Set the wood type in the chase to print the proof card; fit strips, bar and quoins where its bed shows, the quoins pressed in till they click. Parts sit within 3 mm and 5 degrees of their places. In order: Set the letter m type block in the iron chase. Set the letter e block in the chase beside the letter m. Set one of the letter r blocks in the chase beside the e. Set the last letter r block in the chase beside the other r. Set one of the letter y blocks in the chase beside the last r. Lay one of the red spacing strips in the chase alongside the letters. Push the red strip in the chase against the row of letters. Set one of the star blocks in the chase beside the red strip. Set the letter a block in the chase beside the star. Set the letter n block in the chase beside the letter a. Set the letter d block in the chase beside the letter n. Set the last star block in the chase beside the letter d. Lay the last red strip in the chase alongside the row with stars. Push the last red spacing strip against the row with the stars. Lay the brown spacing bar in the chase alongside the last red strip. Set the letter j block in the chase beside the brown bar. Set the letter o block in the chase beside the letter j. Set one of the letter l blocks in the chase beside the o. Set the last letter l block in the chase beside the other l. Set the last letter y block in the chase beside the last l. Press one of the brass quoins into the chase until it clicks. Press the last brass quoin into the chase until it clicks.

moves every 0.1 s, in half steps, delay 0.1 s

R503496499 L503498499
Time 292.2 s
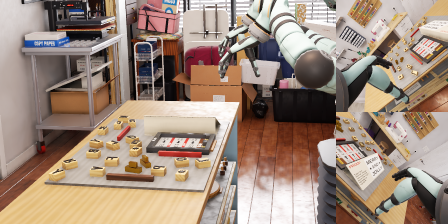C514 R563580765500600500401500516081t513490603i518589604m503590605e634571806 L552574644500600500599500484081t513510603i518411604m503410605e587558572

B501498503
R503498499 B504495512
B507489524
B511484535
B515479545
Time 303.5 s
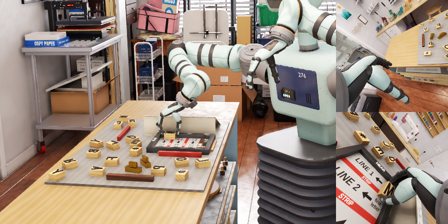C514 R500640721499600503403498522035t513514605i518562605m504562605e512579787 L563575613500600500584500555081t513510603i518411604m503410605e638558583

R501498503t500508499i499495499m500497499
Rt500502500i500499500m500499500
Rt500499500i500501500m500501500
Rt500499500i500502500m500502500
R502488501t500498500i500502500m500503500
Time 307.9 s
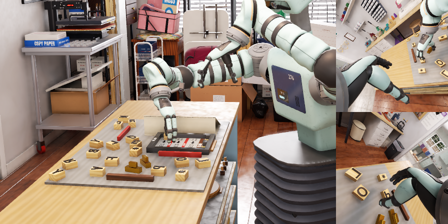C514 R496621655500600500515500401053t513506605i518572605m503572605e514596744 L528575624500600500597500525081t513510603i518411604m503410605e589558572

B521518422
B521517423
B520517426
B519516431
B517515436
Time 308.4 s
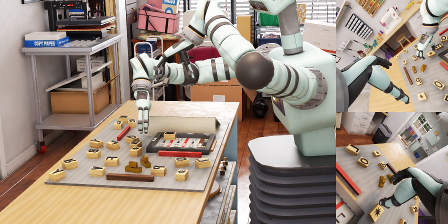C514 R479621682500600500486500401053t513506605i518572605m503572605e522596762 L501575643500600500600500496081t513510603i518411604m503410605e545558576

B515513443
B513511452
B510509462
B507507472
B504504482
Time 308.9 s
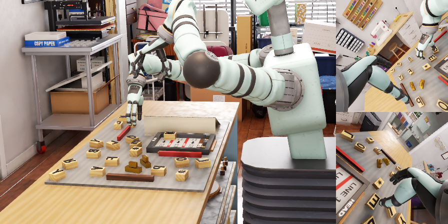C514 R472621700500600500469500405053t513506605i518572605m503572605e529596772 L488575658500600500598500479081t513510603i518411604m503410605e520558584

hold
hold
hold
hold
hold
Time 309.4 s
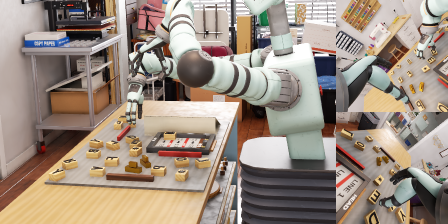C514 R473620701500600500468500405053t513506605i518572605m503572605e529596772 L487574660500600500598500478081t513510603i518411604m503410605e518558585

R498498499
R496500499
R497510501
R499526502
R500552500
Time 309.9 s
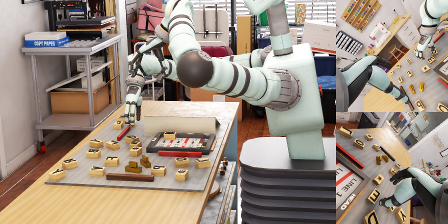C514 R471624701500600500468500405053t513506605i518572605m503572605e529597771 L487574659500600500598500478081t513510603i518411604m503410605e518558585

R502568501
R504556501
R504532501500500500500
R504512501
hold
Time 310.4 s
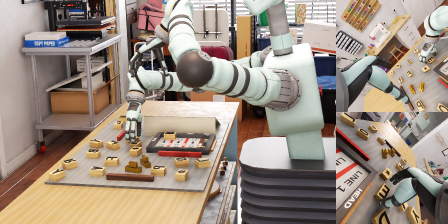C514 R471637701500600500468500405053t513506605i518572605m503572605e531605771 L487575660500600500598500478081t513510603i518411604m503410605e518558585

hold
R502496501
R502498501t500502500i500497500m500497500
R502510501t500504500i500495500m500495500
R503520499i500495500m500495500
R504518500t500503500i500495500m500495500
R504510501t500504500i500495500m500495500
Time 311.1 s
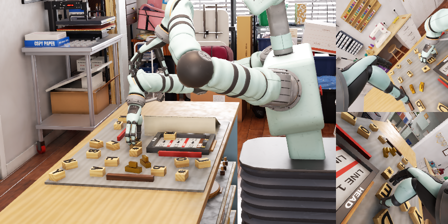C514 R471640701500600500468500405045t513510605i518567605m504567605e531607770 L487575659500600500598500478081t513510603i518411604m503410605e518558585

Ri500495500m500495500
Rt500504500i500495500m500495500
Rt500504500i500495500m500495500
Rt500502500i500499500m500499500
Rt500506499i500498499m500499499
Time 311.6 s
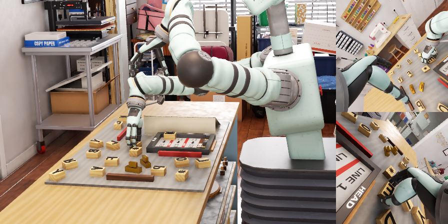C514 R471641701500600500468500405037t513512605i518562606m504561606e532607770 L487575659500600500598500478081t513510603i518411604m503410605e518558585

R504496501500502500500t501511498i499495499m500498499
R511484504500514500500t501512498i499494499m500497499
R522468511500530500500t501512498i500492499m500495499
R542448519500560500500
R561438526500590500500
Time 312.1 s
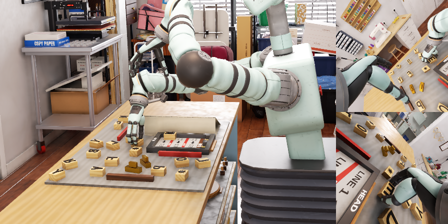C514 R474636702500600500452500412035t513514604i518562605m503562605e534604778 L487575659500600500598500478081t513510603i518411604m503410605e518558585

R573456528500606500500
R575480529501612498500
R571498528498610499500e492460499
R565508527500602500500
R546514520502574501500
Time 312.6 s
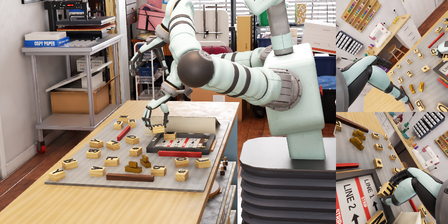C514 R493630710500600499400500492035t513514604i518562605m503562605e534590784 L487575660500600500598500478081t513510603i518411604m503410605e518558585

R528516511502544501500
R515510506501520498500
hold
R504498501
R502498501501500498500
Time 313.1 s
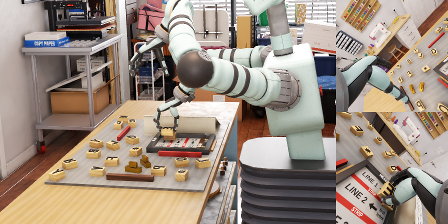C514 R498633712500600500402500521035t513514604i518562605m503562605e533587782 L487575660500600500598500478081t513510603i518411604m503410605e518558585

hold
hold
R504500501501498503500
R505506504503498503500
R505510504
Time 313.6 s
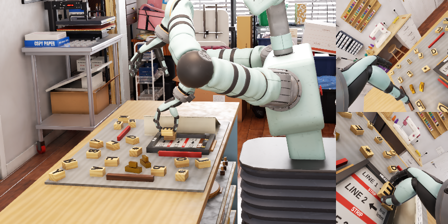C514 R498634713499600501402499521035t513514604i518562605m503562605e533588782 L487575659500600500598500478081t513510603i518411604m503410605e518558585

R503514503
R502518505
R503520508
R504514506
R505506504
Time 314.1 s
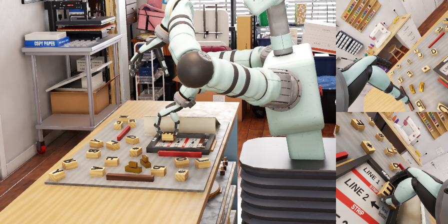C514 R499639714499600501402499521035t513514604i518562605m503562605e533591783 L487575660500600500598500478081t513510603i518411604m503410605e518558585

hold
Rt499511498
R501498503
hold
Rt500509499i499494499m500496499
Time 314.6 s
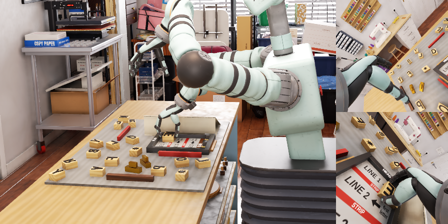C514 R499640714499600501402499521036t512513604i518561605m503562605e534592783 L487575659500600500598500478081t513510603i518411604m503410605e518558585

Rt500503500i500498500m500499500
R504500501t500499500i500501500m500501500
Rt500499500i500502500m500502500
R502496501t500499500i500502500m500502500
R502486501t500498500i500503500m500503500
R502472501t500495500i500507500m500507500
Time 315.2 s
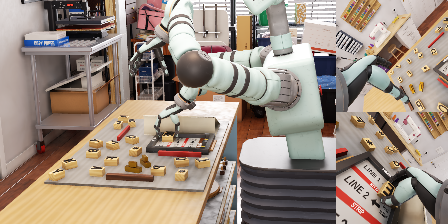C514 R499639714499600501402499521040t513511604i518564606m503564606e534591783 L487575660500600500598500478081t513510603i518411604m503410605e518558585

R500442506499504502500t500494500i500508500m500508500
R492418516500510500500t500497500
R474422546500530500500
R453438576500552500500
R439464601500568500500e514458514
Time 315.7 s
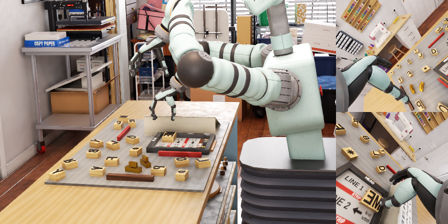C514 R492622724499600501409499542053t512507604i518572606m503572606e535575786 L487574659500600500598500478081t513510603i518411604m503410605e518558585

R429486616498578499500e510474508
R425496621500582500500e500482496
R425500621502584501500e492490486
R428512618502580501500e483506476
R434528609501574503500
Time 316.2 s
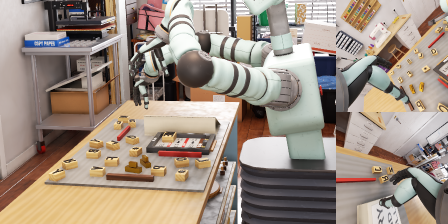C514 R472622756501600500464501593053t512507604i518572606m503572606e535571785 L487575660500600500598500478081t513510603i518411604m503410605e518558585

R454552581501556503500
R474570550501534503500
R489558524501516503500
R499536508
R504516501
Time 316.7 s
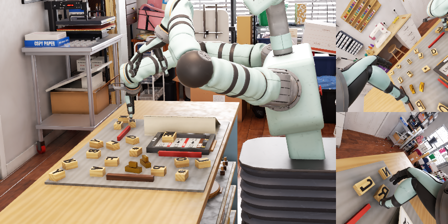C514 R464636769500600499493501600053t512507604i518572606m503572606e531580780 L487575660500600500598500478081t513510603i518411604m503410605e518558585

hold
hold
hold
hold
R502510501t500504500i499498500m500497500
R504522500t500506500i499496500m500495500
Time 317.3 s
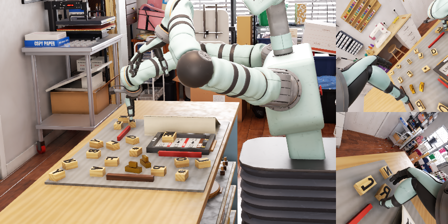C514 R464638768500600500493500600052t512507604i518572606m503572606e531581780 L487574660500600500598500478081t513510603i518411604m503410605e518558585

R504520500m500495500
R502512501t500505500i500496500m500495500
Rt500504500i500495500m500494500
Rt500504500i500495500m500494500
R504496500t500504500i500495500m500494500
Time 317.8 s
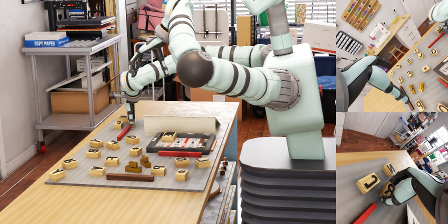C514 R464641768500600500493500600038t513514605i517565606m503564606e531583779 L487575660500600500598500478081t513510603i518411604m503410605e518558585

Rt500499500i500494500m500500499
Rt500503499i500498499m500498499
R502496501t500508499i500497499m500497499
R502488501t501513498i500495499m500496499
R505474498i500494499m500496499
